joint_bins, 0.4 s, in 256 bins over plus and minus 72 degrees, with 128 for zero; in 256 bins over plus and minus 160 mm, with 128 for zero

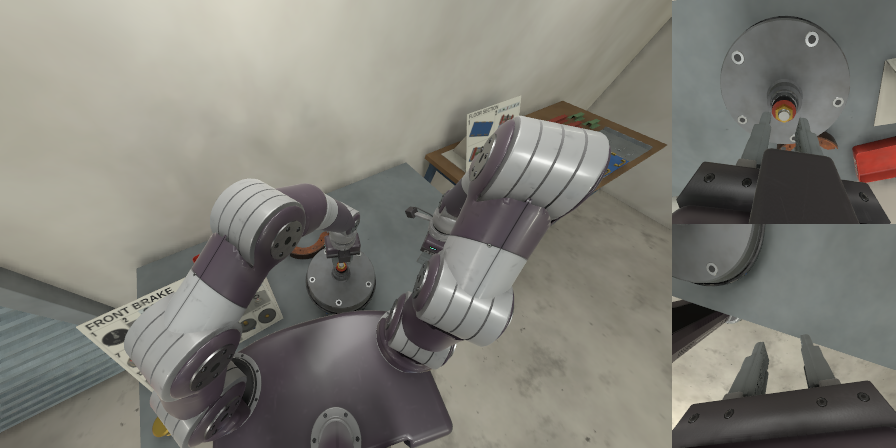R joints 40 3 22 128 0 28 95, 261 -361 245, 0 0 -100, 71 -71 0, 42. L joints -50 23 27 93 -1 36 -135, 325 -118 203, 2 -1 -100, 11 99 0, 33. Torso joints 838. Base. Camera 13 -21 845, 57 -14 -81, -25 -97 0

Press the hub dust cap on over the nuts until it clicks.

128 128 128 128 128 128 128 114 128 127 128 128 128 129 128 90 128 128 128 128
